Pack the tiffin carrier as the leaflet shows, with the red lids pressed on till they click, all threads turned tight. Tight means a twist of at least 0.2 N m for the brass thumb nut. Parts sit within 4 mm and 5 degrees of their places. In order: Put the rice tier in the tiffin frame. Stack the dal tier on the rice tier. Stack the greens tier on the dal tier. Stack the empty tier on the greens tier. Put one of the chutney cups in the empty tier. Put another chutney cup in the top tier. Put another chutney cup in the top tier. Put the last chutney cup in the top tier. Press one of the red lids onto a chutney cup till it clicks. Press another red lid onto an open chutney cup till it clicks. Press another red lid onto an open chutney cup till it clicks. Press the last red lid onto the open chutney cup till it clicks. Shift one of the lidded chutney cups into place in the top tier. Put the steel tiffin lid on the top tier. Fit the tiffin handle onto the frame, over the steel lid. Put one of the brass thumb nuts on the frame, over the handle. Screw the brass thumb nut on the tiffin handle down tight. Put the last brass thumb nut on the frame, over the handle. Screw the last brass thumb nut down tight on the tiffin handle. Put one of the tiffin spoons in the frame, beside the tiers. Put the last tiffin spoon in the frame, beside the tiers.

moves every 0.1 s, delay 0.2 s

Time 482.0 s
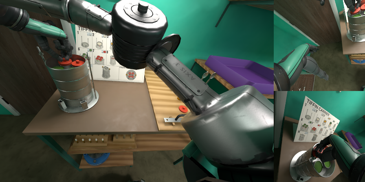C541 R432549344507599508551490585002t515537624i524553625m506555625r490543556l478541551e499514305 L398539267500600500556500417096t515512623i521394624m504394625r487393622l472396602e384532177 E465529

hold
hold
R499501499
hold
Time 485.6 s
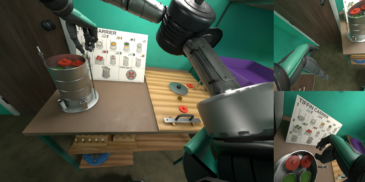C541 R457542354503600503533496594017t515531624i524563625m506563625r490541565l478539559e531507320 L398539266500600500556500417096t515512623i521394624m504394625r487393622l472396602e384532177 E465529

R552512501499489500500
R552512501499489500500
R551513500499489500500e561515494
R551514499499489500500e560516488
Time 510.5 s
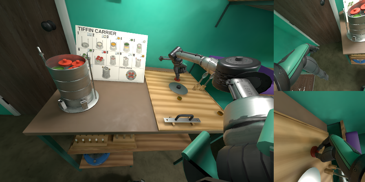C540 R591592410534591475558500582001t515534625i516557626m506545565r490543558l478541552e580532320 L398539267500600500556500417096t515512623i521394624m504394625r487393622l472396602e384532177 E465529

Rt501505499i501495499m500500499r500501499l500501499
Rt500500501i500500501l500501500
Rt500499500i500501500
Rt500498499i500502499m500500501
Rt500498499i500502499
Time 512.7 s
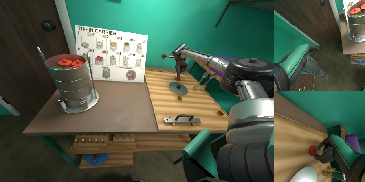C541 R591588410531593481548502588009t515529625i515564625m506543574r491540566l479539560e587531315 L398539267500600500556500417096t515512623i521394624m504394625r487393622l472396602e384532177 E465529

R501497498503486510500
R502497499503486510500
R502497499502486509500
R501498498502485509500
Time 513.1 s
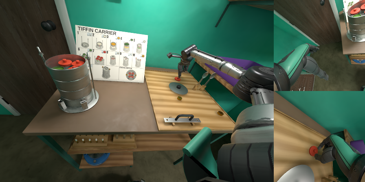C541 R591587410521597490528504596009t515529625i515564625m506543574r491540566l479539560e596533308 L398539267500600500556500417096t515512623i521394624m504394625r487393622l472396602e384532177 E465529

R501497498503486509500
R502497499503487509500
R502498499502489508500
R501499499501491506500
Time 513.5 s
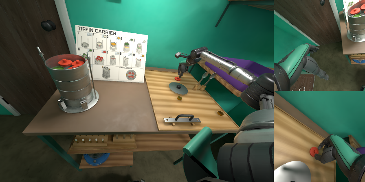C541 R591586409509600497506503600009t515529625i515564625m506543574r491540566l479539560e601536303 L398539267500600500556500417096t515512623i521394624m504394625r487393622l472396602e384532177 E465529

R500499499501494504500
hold
hold
hold
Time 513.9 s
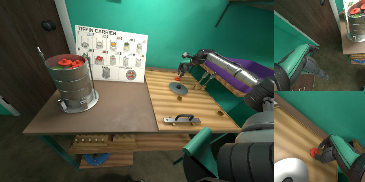C541 R591586409500600500492500600009t515529625i515564625m506543574r491540566l479539560e603536301 L398539267500600500556500417096t515512623i521394624m504394625r487393622l472396602e384532177 E465529

Rt500499500i500502501
Rt500490501i500512502m499501511
Rt499476502i503526502m499511532
Rt500465499i507535499m499539547
Rt500468497m500559539
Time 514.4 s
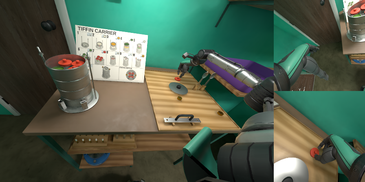C541 R591586409500600500492500600017t515525625i515571627m506543580r491540566l479539560e603536301 L398539267500600500556500417096t515512623i521394624m504394625r487393622l472396602e384532177 E465529

Ri504517496m501546519
Rt500490498i503507498m501528503
Rm501512499
hold
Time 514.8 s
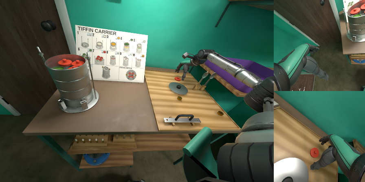C541 R591586409500600500492500600095t515490623i522603625m506597626r491540566l479539560e603536301 L398539267500600500556500417096t515512623i521394624m504394625r487393622l472396602e384532177 E465529

Rt500507501i501495501m500497500
Rt500512501i500489501m500488500
Rt500513501i500488501m500487500
Rt500513500i500488500m500488500
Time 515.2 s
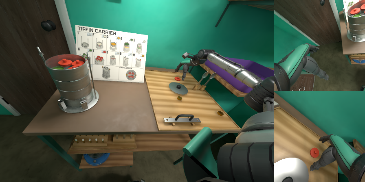C541 R591585409500600500492500600096t515491624i524603625m506603625r491540566l479539560e603536301 L398539267500600500556500417096t515512623i521394624m504394625r487393622l472396602e384532177 E465529

Rt500513500i500488500m500488500
Rt500513500i500488500m500488500
Rt500514500i500488500m500488500
Rt500512500i500488500m500488500
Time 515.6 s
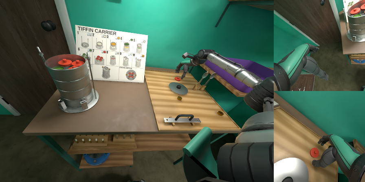C541 R591585409500600500492500600064t515508624i524587625m506587625r491540566l479539560e603536301 L398539267500600500556500417096t515512623i521394624m504394625r487393622l472396602e384532177 E465529

Rt500510500i500488500m500488500
Rt500509500i500488500m500488500
Rt500509500i500488500m500489500
Rt500509500i500494500m500495500
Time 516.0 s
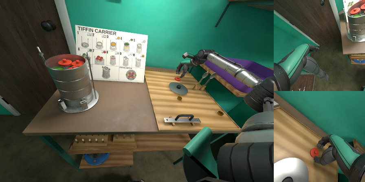C541 R591586409500600500492500600032t515523624i524570626m506570625r491540566l479539560e603536301 L398539267500600500556500417096t515512623i521394624m504394625r487393622l472396602e384532177 E465529

Rt500503500i500496500m500496500
Rt500503500
Rt500502499i500496499m500497499
Rt500501500i500499500m500499500
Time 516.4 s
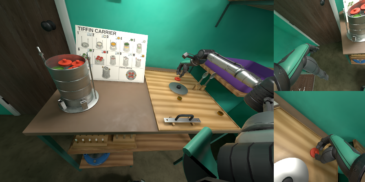C541 R591586409500600500492500600019t515530624i524564626m506564625r491540566l479539560e603536301 L398539267500600500556500417096t515512623i521394624m504394625r487393622l472396602e384532177 E465529

Rt500502500i500498500m500499500
Rt501506498i500498499m500497499r499500499l500501498
Rt500501500i500501500m501500500r499500500l500501500
Rt500499500m500501500
Rm500502501r500500501l500500501
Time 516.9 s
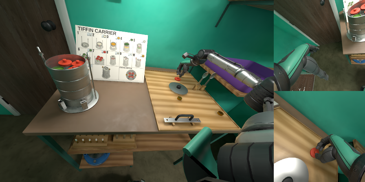C541 R591586409500600500492500600011t515534623i524560625m506561625r490540565l479539559e603536301 L398539267500600500556500417096t515512623i521394624m504394625r487393622l472396602e384532177 E465529

R501500500
R502506502
R504512504
R503514503
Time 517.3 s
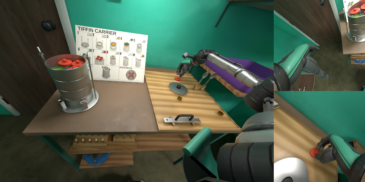C541 R591586409500600500492500600016t515532624i524562625m506562625r490540566l478539560e603536301 L398539267500600500556500417096t515512623i521394624m504394625r487393622l472396602e384532177 E465529

R501512501
R500508500
R501504500
hold
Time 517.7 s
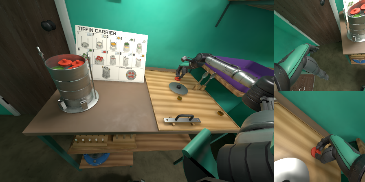C541 R592591410500600500492500600016t515532624i524562625m506563625r490540566l478539560e602536303 L398539267500600500556500417096t515512623i521394624m504394625r487393622l472396602e384532177 E465529

R500500499
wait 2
R500500500t500501500i500498500m500498500
R500501500t500504500i500495500m500495500
Ri500495500m500495500
R500499499i500495500m500495500
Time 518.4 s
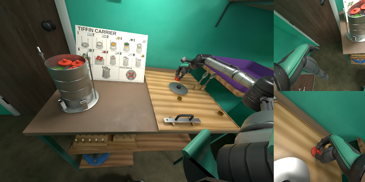C541 R592592410500600500492500600015t515532624i524562625m506562625r490540566l478539560e602537303 L398539267500600500556500417096t515512623i521394624m504394625r487393622l472396602e384532177 E465529

R499492499t500498500i500494500m500495500
R495484498500499500500i500494500m500495500
R482478492500498500500i500494499m500494499
R470475485500497500500t500506499i499498499m500499499
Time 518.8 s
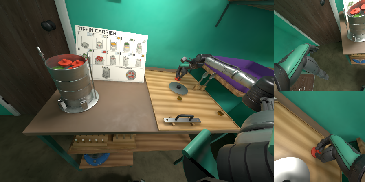C541 R592591410500600500492500600007t515534624i524557626m506556626r490540566l478539560e602537302 L398539267500600500556500417096t515512623i521394624m504394625r487393622l472396602e384532177 E465529

R462474481500496500500t501513497i499497498m500497498r500500498l501500498
R458475479499496500500t502520494i498496498m499496497r500500497
R456476478499496500500i498493497m499493496l501500497
R455477478500495500500i498491497m499491496r500500497e501502497
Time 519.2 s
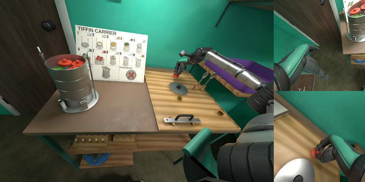C540 R581581405500600500488500599005t515534624i524554625m506554625r490540566l478539559e605537299 L398539267500600500556500417096t515512623i521394624m504394625r487393622l472396602e384532177 E465529

R455477478500495501500i498490496r500500497l501500498e499501500
R456477478499496501500m500492496l501500498e497498503
R455477478499496500500r500500497l500500498e495494506
R455479478499496500500e493493508
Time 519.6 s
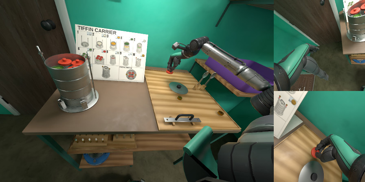C541 R560569394500600500481500598002t515536624i524554625m505553625r490540562l479539556e606537298 L398539266500600500556500417096t515512623i521394624m504394625r487393622l472396602e384532177 E465529

R455479478499495500500r500501497l500500498
R455479478499495500500
R455480478500496500500r500501498l500501498
R455480478500496500500
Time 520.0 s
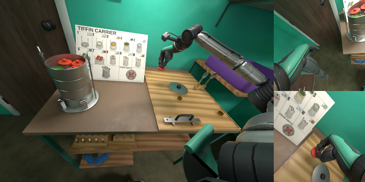C541 R540560385500600500474500597002t515536624i524554625m506553625r490541559l479540554e602534302 L398539267500600500556500417096t515512623i521394624m504394625r487393622l472396602e384532177 E465529

R455480478499496501500e485483514 Le499500500
R454480478499496501500t501515495r500501499l500501499e483480514
R455479477500496500500e480479514
R455481477500495500500
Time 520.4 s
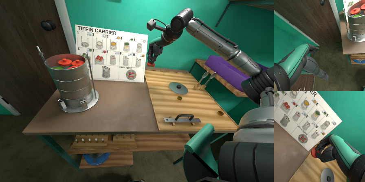C541 R520552375500600500469500595002t515536624i524554625m506553625r490541557l478541552e596527308 L398539267500600500556500417096t515512623i521394624m504394625r487393622l472396602e384532177 E465529

R455481478500495500500r499501499l500501499
R454481478500496500500
R454482477499496500500
R454482477500496501500e468477510
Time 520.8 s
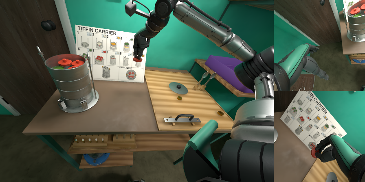C541 R503544367500600500463500593002t515536624i524553625m506553625r490542556l478541551e588521313 L398539267500600500556500417096t515512623i521394624m504394625r487393622l472396602e384532177 E465529

R454482478500496501500e468476507
R455482478500496500500
R454483477500496500500
R454484477500496501500
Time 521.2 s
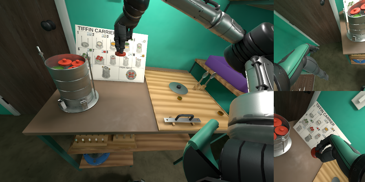C541 R481535356500600500457500590002t515536624i524553625m506553625r490543556l478542551e570509318 L398539267500600500556500417096t515512623i521394624m504394625r487393622l472396602e384532177 E465529

R454485477500496501500e461482500
R453486477500495500500e460482497
R453487477500495500500e458485496
R453489477500496501500e458488494
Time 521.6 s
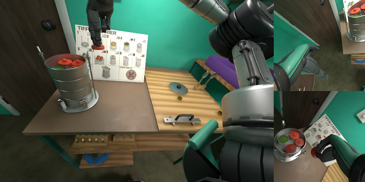C541 R461529346500600500452500588002t515536624i524553625m506553625r490543556l478542551e553501318 L398539267500600500556500417096t515512623i521394624m504394625r487393622l472396602e384532177 E465529

R454493477500496501500e459491492
R457498479500496500500
R469507485
R482514490500498501500
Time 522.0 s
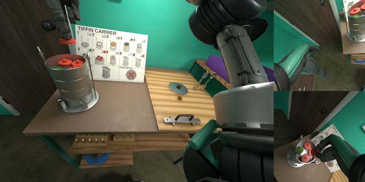C541 R443525337500600499447501585002t515536624i524553625m506553625r490543556l478542551e539497316 L398539267500600500556500417096t515512623i521394624m504394625r487393622l472396602e384532177 E465529

R493512496
R499506499
hold
R500500500
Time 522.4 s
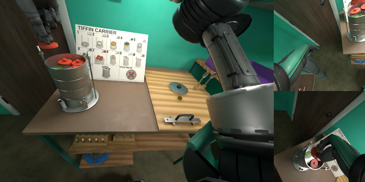C541 R433529332500600499444501583002t515536624i524553625m506553625r490543556l478542551e531498315 L398539266500600500556500417096t515512623i521394624m504394625r487393622l472396602e384532177 E465529

hold
hold
hold
R498510501498500496500
R495520502495500492500t500516494i498492497
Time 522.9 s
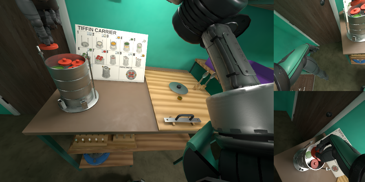C541 R433530332500600499444501583002t515536624i524553625m506553625r490543556l478542551e531499315 L398539266500600500556500417096t515512623i521394624m504394625r487393622l472396602e384532177 E465529

R494529502495500492500
R496531501496500493500e489509501
R499527500e495507502
R501519500499500499500e500505503
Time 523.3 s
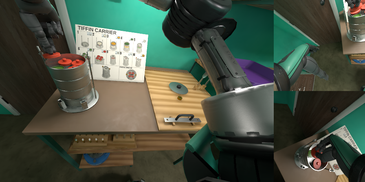C541 R432541333511599493445512582002t515536624i524554625m506553625r490543556l478542551e525502315 L398539266500600500556500417096t515512623i521394624m504394625r487393622l472396602e384532177 E465529

R501512500
R501507499
hold
R501500499
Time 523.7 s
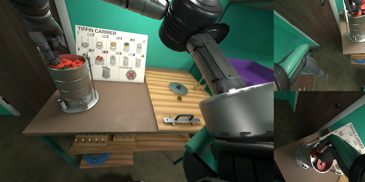C541 R431547333512599492445514582002t515536624i524554625m506553625r490543556l478542551e525504317 L398539267500600500556500417096t515512623i521394624m504394625r487393622l472396602e384532177 E465529

R502500498501500501500
R503500498502500502500
R503500498503500504500
R503501497505500506500
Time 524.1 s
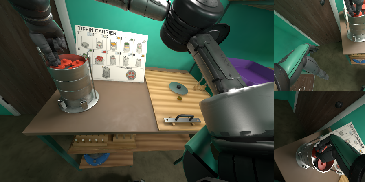C541 R432548332511599493445512582002t514536624i524554625m506553625r490543556l478542551e526504317 L398539267500600500556500417096t515512623i521394624m504394625r487393622l472396602e384532177 E465529

R504502497507500507500
R504502497507500508500
R502502499505500507500
R501502500503500504500
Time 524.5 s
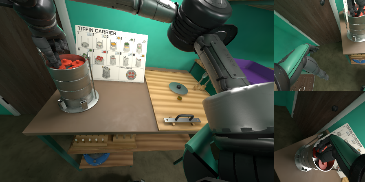C541 R433548332502600501444500583002t514536624i524554625m506553625r490543556l478542551e531504318 L398539267500600500556500417096t515512623i521394624m504394625r487393622l472396602e384532177 E465529

R500501500502500502500
hold
hold
R500505500
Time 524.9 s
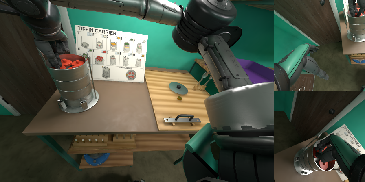C541 R433549332496600506444493583002t514536624i524554625m506553625r490543556l478542551e534504319 L398539267500600500556500417096t515512623i521394624m504394625r487393622l472396602e384532177 E465529

R500510500t502515495
R500514500
R500516501e498503501
Re499501500
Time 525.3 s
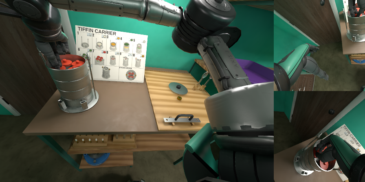C540 R433550332495600506444492583002t515536623i524554625m506554625r490543556l478542551e534505320 L398539267500600500556500417096t515512623i521394624m504394625r487393622l472396602e384532177 E465529

hold
R499508502
R500501501
R500499501
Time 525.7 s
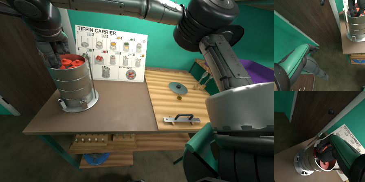C541 R433549332495600506444493583002t515537623i524554626m506554625r490543556l478542551e534504319 L398539267500600500556500417096t515512623i521394624m504394625r487393622l472396602e383532177 E465529

hold
hold
hold
hold
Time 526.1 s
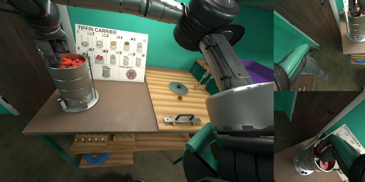C541 R433549332496600505444493583002t515536624i524554626m506554625r490543556l478542551e535504319 L398539266500600500556500417096t515512623i521394624m504394625r487393622l472396602e384532177 E465529

Rt501509497i499495498m500496498
R500499500t500501500i500499500m500499500
Rt500499500i500501500m500501500
Rt500499500i500502500m500502500
Rt500498500i500502500m500502500
Rt500498500i500503500m500503500
Rt500494500i499509500m500508500r500498502l500499501
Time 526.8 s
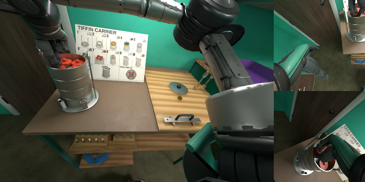C541 R433549332496600506444493583006t515534624i525555626m506555625r490543556l478542551e534504319 L398539266500600500556500417096t515512623i521394624m504394625r487393622l472396602e384532177 E465529

Rt500496500i499507499r500498506l501497503
Rt500498500i499505500m500505500r500500505l501498506
Rr500500504l501499504
Rl500500502
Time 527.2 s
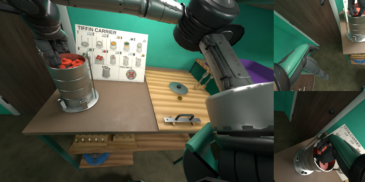C541 R433549332496600506444493583017t515530624i524562626m506562625r490541558l478541552e534504319 L398539266500600500556500417096t515512623i521394624m504394625r487393622l472396602e384532177 E465529

Rr500500502l500500502
Rr500500502
hold
Rr500500502l501500502
hold
R500494500
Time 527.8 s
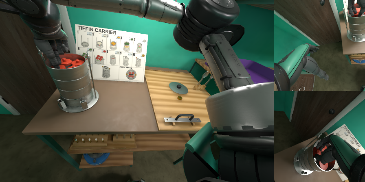C541 R433549332496600506444493583018t515530624i524564626m506563625r490541564l478540558e534504319 L398539266500600500556500417096t515512623i521394624m504394625r487393622l472396602e384532177 E465529

R500483500r500499501l500500501
R503471501500501500500
R510463503500502500500e507488495
R521463507500503500500r500500501e517488496
